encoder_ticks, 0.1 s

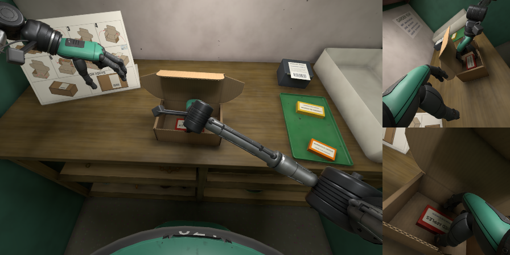R joints 39 18 -62 101 2 -79 69, 484 32 46, 10 10 -99, 99 -5 9, 68, tips 15 5 125, 24 88 125, 7 88 125, -10 41 65, -21 39 58. L joints 44 57 -27 87 103 -79 -58, 509 282 202, 7 -17 -98, -30 94 -18, 80, tips 15 1 125, 24 -94 126, 6 -94 126, -10 -40 66, -21 -39 59. Torso joints 295. Base. Head 3 50. Camera 108 4 540, 58 4 -82, 6 -100 0
2487,2248,1338,3199,2068,1146,2834,68,15,5,125,24,88,125,7,88,125,-10,41,65,-21,39,58,2548,2697,1746,3042,3224,1146,1386,80,15,1,125,24,-94,126,6,-94,126,-10,-40,66,-21,-39,59,295,0,0,2048,2084,2621

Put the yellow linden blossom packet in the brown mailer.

2520,2277,1368,3294,2123,1059,2811,68,15,5,125,24,89,125,7,89,125,-10,41,65,-21,40,59,2547,2697,1746,3043,3223,1147,1386,80,15,1,125,24,-94,125,6,-94,126,-10,-40,66,-21,-39,59,295,0,0,2048,2085,2621
